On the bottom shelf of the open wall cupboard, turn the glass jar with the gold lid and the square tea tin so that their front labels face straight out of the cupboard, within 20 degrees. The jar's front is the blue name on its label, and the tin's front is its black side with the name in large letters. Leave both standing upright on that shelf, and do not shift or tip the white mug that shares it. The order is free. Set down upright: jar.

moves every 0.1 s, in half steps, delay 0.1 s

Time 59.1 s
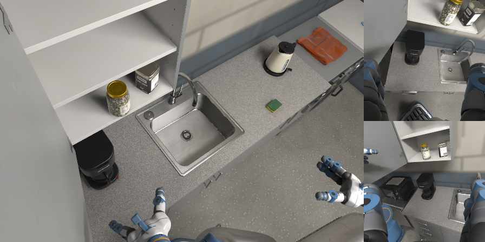C560 R632692316411512544545528585115t500428616i515570617m485570617e684697216 L495692288461556573574472561115t500572616i515429617m485429617e578695216

hold
L498498502
L495496512502502502500
L490494527506506506500
L483490545511508507500e474490500
L479486562515510509500e464484505
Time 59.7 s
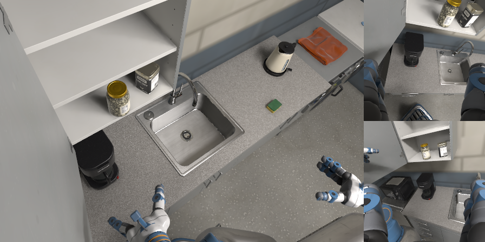C560 R632692316411512544545528585115t500428616i515570617m485570617e684697216 L494691292462553576577472558115t500572616i515429617m485429617e574693216

L474482576517512513500e454482507
L473480590521514514500e445482510
L474480600523512514500e437480513
L474482608525508512500e431478517
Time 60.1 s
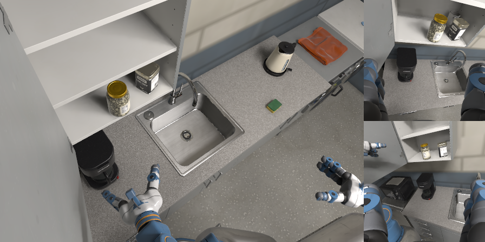C560 R632692316411512544545528585115t500428616i515570617m485570617e684697216 L488687310465538586584473546115t500572616i515429617m485429617e562689218

L476484612527506512500e428478524
L479490614527502512500e426480532
L483498614523496512500e425482538
L488508609519492511500e427482546
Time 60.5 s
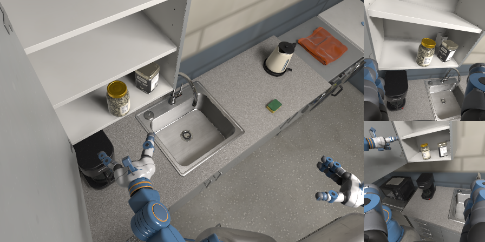C560 R632692316411512544545528585115t500428616i515570617m485570617e684697216 L483685335466519592588472538115t500572616i515429617m485429617e546684226

L494520603515488507500
L497534592508482505500
L504544582501480508500e447488562
L511550571495478508500e453490566
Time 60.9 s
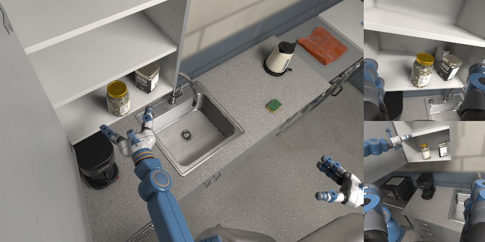C560 R632692316411512544545528585115t500428616i515570617m485570617e684697216 L482690357455509589585474545115t500572616i515429617m485429617e533680238

L519558561490478507500e461490565
L522560546486478507500e469492565
L523558534485480507500e476494560
L524554522483482507500e484496553
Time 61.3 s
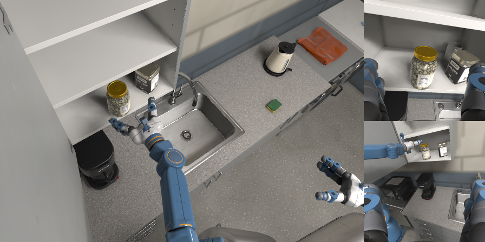C560 R632692316411512544545528584115t500428616i515570617m485570617e684697216 L486703369441513580578483560115t500572616i515429617m485429617e526679252

L523546514483484509500e492496547
L523538508483486507500e495496540
L518530505486490505500e496498532
L514520501490494505500
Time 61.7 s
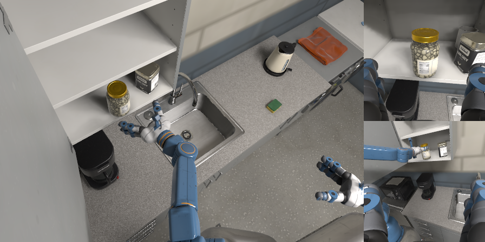C560 R632692316411512544545528585115t500428616i515570617m485570617e684697216 L491713372431520570571496570115t500572616i515429617m485429617e524678261

L506512500494496502500
hold
hold
hold
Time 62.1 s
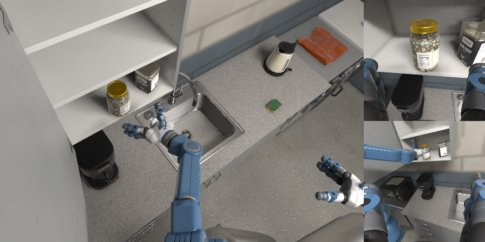C560 R632692316411512544545528585115t500428616i515570617m485570617e684697216 L492715372429521568569500572115t500572616i515429617m485429617e524678263

L496502506500494502500t500498500i500503500m500503500
L491506515502488504500t500495500i500505500m500505500
L488510525504482504500t500495500i500505500m500505500
L484512531504476506500t500495500i500504500m500504500
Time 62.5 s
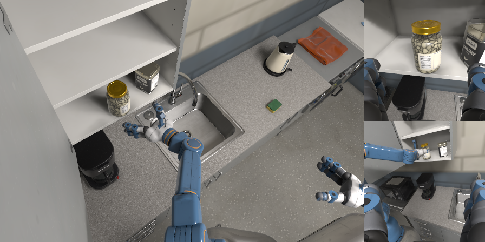C560 R632692316411512544545528585115t500428616i515570617m485570617e684697216 L491716375424518562563500578112t500568616i515434618m485434618e525678270

L485514537505470508500t500497501
L485516539505468510500t500486503i500511502m500511502
L487516541505468510500t500497501i500502501m500502501
L487516541505468510500t500487502i500510502m500510502
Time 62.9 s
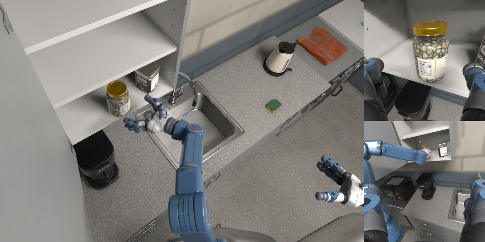C560 R632692316411512544545528584115t500428616i515570617m485570617e684697216 L487719384410511543543500590097t500560618i515440619m485440619e527680291

L485516539505468510500t500505498i500497499m500497499
L479516538503470510500t500497500i500503500m500503500
L473516534503472510500t500507497i500495498m500495498
L468514531503474508500t500505498
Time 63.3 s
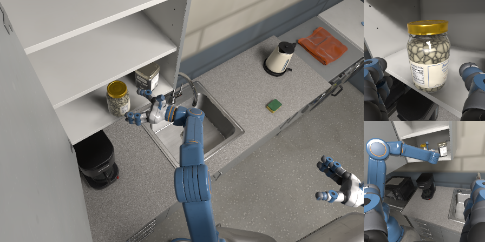C560 R632692316411512544545528584115t500428616i515570617m485570617e684697216 L483723393402504521521500598095t500559618i515441619m485441619e531689311

L462510525500478506500
L453506520500484506500
L453504512500492504500
L458502505500496500500t500497500i500502500m500502500
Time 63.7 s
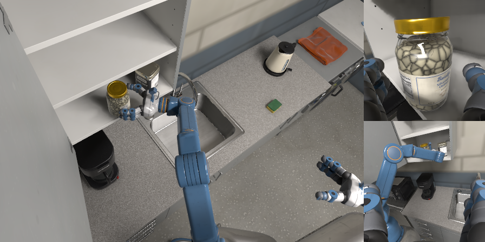C560 R632692316411512544545528584115t500428616i515570617m485570617e684697216 L474725398400500508508500600104t500564616i515438617m485438617e531696321

L466500501t500497501
L476500502t500485502i500511502m500511502
L488498501t500497500i500503500m500503500
Lt500488501i500509501m500509501
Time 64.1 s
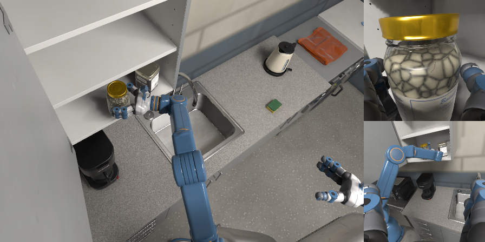C560 R632692316411512544545528585115t500428616i515570617m485570617e684697216 L468725398400500507507500600090t500555617i515443618m485443618e529698322

Lt500504499i500499499m500499499
Lt500504499
hold
hold
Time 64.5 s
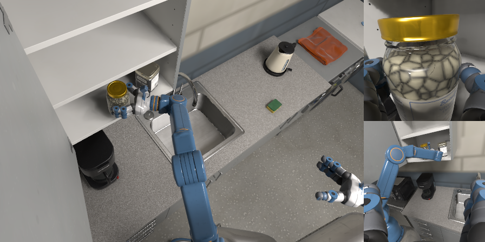C560 R632692316411512544545528585115t500428616i515570617m485570617e684697216 L468725398400500507507500600092t500558616i515444618m485444618e529698322

Lt500496500i500505500m500505500
Lt500489500i500511500m500511500
Li500511500m500511500
Lt500489500i500511500m500511500
Lt500496500i500499500m500499500
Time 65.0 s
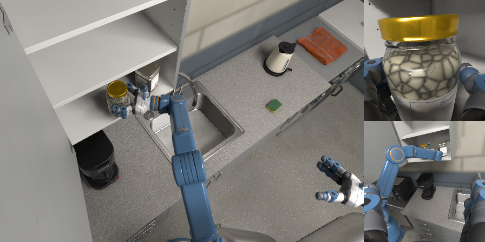C560 R632692316411512544545528585115t500428616i515570617m485570617e684697216 L468725398400500507507500600078t500551616i515450618m485450618e529698322

Lt500494500i500505500m500505500
Lt500486498i500511499m500511499
Lt500480497i500518498m500517498
Lm500517498
Lt500479496i500519498m500519498
L500496498
L500490500500502500500
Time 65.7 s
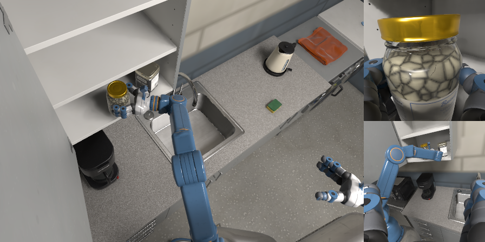C560 R632692316411512544545528585115t500428616i515570617m485570617e684697216 L468725398400500507507500600075t500549616i515451617m485452617e529698322

L498484498500508500500
L496482498502516502500
L496482494502522502500
L495484492502526500500
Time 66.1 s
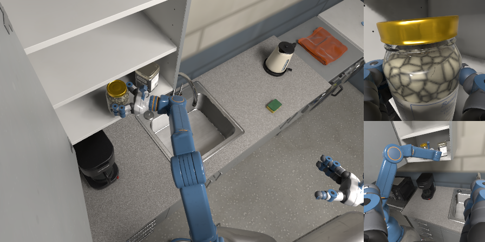C560 R631692317411512544545528584115t500428616i515570617m485570617e684697216 L467724399401500516516500599075t500549616i513451617m483452617e528694317

L494484494502530500500i503519498m503517498
L492488497500532500500
L492494497500534500500
L492496497500536500500
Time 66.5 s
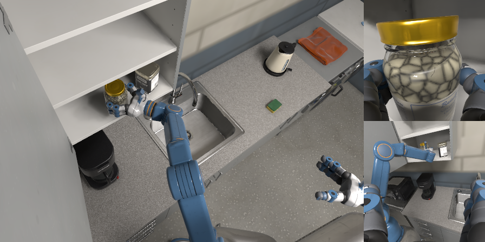C560 R631692316411512544545528585115t500428616i515570617m485570617e684697216 L465722398408500539539500592075t500549616i513451617m483452617e524688306

L492494497500536500500
L492492497500536500500
L492496497500534500500
L492496497502534502500
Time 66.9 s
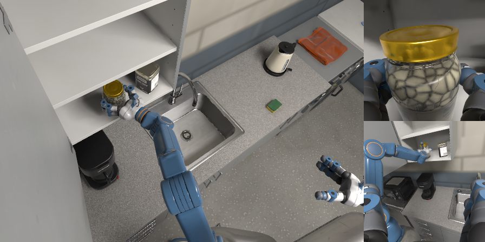C560 R631692316411512544545528585115t500428616i515570617m485570617e684697216 L463722398422501562562500578075t500549616i514451617m483452617e521685297

L490496497502536502500
L488496497500536500500
L488496497500534500500i503519497m503517497
L488496499502534502500
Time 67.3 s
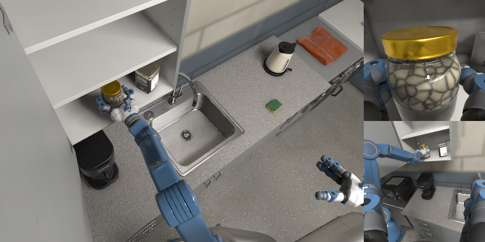C560 R632692316411512544545528585115t500428616i515570617m485570617e684697216 L462722398441500581581500559075t500549616i514451617m484452617e519684291

L488496499502536502500
L488496499500536500500
L488496499500534500500
L488496499502534500500
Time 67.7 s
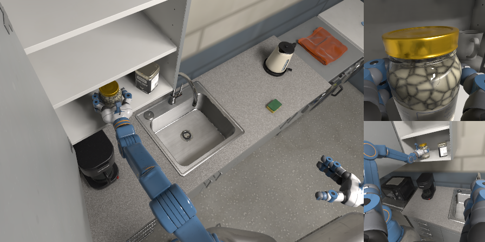C560 R632692316411512544545528585115t500428616i515570617m485570617e684697216 L459722398464501593593500536075t500549616i514452617m484453617e515685290

L490496501502532500500
L492498501502528500500
L492500501502524500500
L492504503502522500500
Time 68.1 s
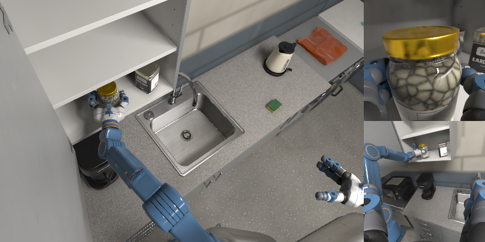C560 R632692316411512544545528585115t500428616i515570617m485570617e684697216 L457722398486501599599500514075t500549616i515452617m485453617e511689292

L494506502502520500500
L494508502502518500500
L494512500500512500500
L494516500500508500500
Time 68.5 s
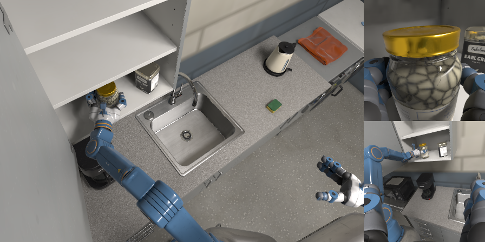C560 R632692316411512544545528585115t500428616i515570617m485570617e684697216 L456723398500500600600500500075t500549616i516452617m486452617e507692294

L496518500
hold
L500518500i499517498m499517499
hold
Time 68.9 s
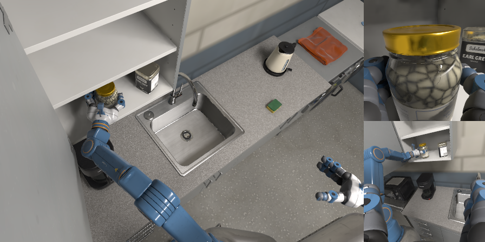C560 R632692316411512544545528585115t500428616i515570617m485570617e684697216 L456723398502499600600500498075t500549616i518452617m487452617e506693295

Lm497518499
L502522500t500490499i499509499m499510499
Lt500501500i500501500m500501500
L502520500t500502500i499500500m499500500
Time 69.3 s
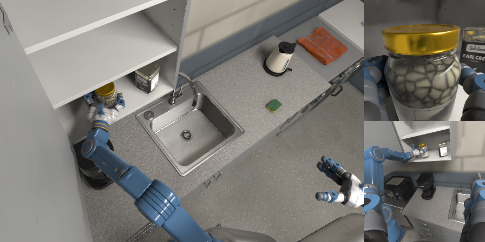C560 R632692316411512544545528585115t500428616i515570617m485570617e684697216 L456723398502499600600500498075t500548616i519450617m488451617e506693295

Lt500503500i499500500m499499500
Lt500502500i499499500m499499500
Lt500503500i499498500m499498500
L502500494t500509500i498492500m498492500
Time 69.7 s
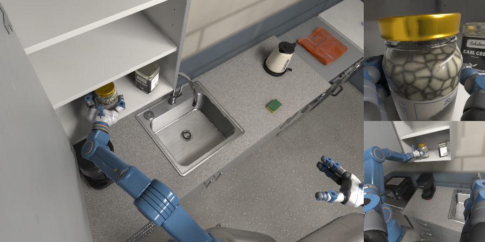C560 R632692316411512544545528585115t500428616i515570617m485570617e684697216 L456725398502500600600500498080t500551616i519449617m488449617e506693295

L501500482t500512500i497488500m498489500
L499498464500498500500t500510500i497491500m498491500
L500496448500494500500m498494500
L507492433500488500500
